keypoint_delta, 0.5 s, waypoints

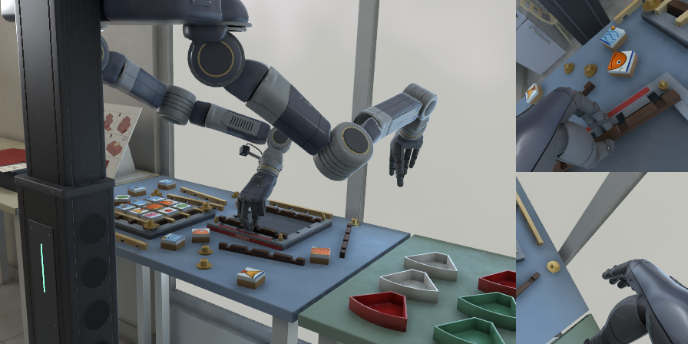R 369 318 1339, 1 100 0, 11 -1 99, 96, tips 15 -12 123, 21 106 124, 4 106 125, -13 107 122, -28 104 102. L -7 456 1340, 5 100 8, 60 -9 79, 8, tips 15 -34 124, 24 -57 126, 6 -57 125, -10 -43 56, -22 -42 51. Base. Camera 491, 1 23 97, 100 -2 0

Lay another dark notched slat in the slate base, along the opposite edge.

R500500500 L511503514478504470487497483t501490497i499505498m499504498r500501500l500500500 B500500500
